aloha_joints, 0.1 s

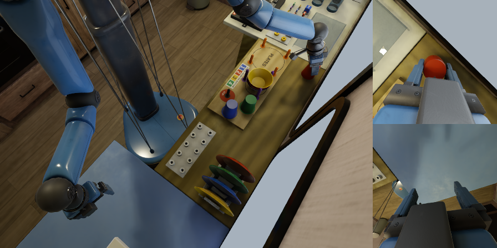R joints 34 7 107 0 -113 -34, 399 -431 943, 0 0 -100, 0 -100 0, 94. L joints 43 33 42 -1 -52 2, 529 632 821, 28 28 -92, 70 -72 -1, 53. Torso joints 766. Base. Camera 644 -232 1671, -32 24 -91, 66 75 -3
[0.742, 0.575, 0.729, -0.020, -0.903, 0.037, 0.57, 0.595, 0.117, 1.863, 0.000, -1.979, -0.595, 1.00, 0.766, 0.000, 0.000, 0.000]

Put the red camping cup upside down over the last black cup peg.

[0.742, 0.523, 0.940, -0.018, -1.061, 0.033, 0.51, 0.596, 0.116, 1.863, 0.000, -1.979, -0.596, 1.00, 0.766, 0.000, 0.000, 0.000]
